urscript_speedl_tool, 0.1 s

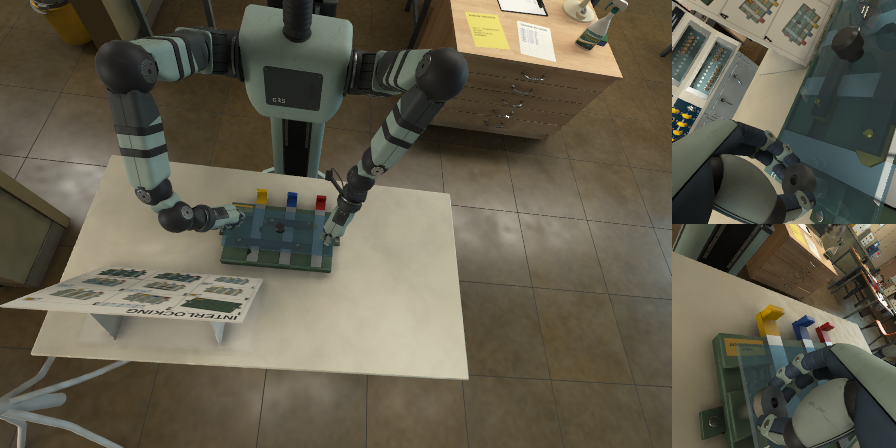R -185 857 368, 0 100 0, 83 -1 55, 21, tips 11 23 104, 20 57 105, 5 56 105, -9 35 48. L 96 857 354, 0 100 0, 47 0 88, 21, tips 14 -21 104, 20 -56 105, 5 -55 104, -8 -35 48. Base. Camera 923, 12 91 41, 99 -13 0

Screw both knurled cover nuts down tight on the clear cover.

speedl(in_tool([-0.003, 0.003, 0.000, 0.00, 0.00, 1.89]), a=5) # right
rq_move(237) # right
set_thumb([-0.001, -0.011, 0.006]) # right
set_index([0.000, 0.000, 0.000]) # right
set_middle([0.000, 0.000, 0.000]) # right
set_ring([0.000, 0.000, 0.000]) # right
speedl(in_tool([0.002, -0.003, 0.006, -0.04, -0.01, 1.84]), a=5) # left
rq_move(235) # left
set_thumb([-0.006, 0.021, 0.010]) # left
set_index([-0.002, -0.012, 0.001]) # left
set_middle([0.000, -0.009, 0.005]) # left
set_ring([0.000, 0.000, 0.000]) # left
set_base([0.000, 0.000, 0.00])
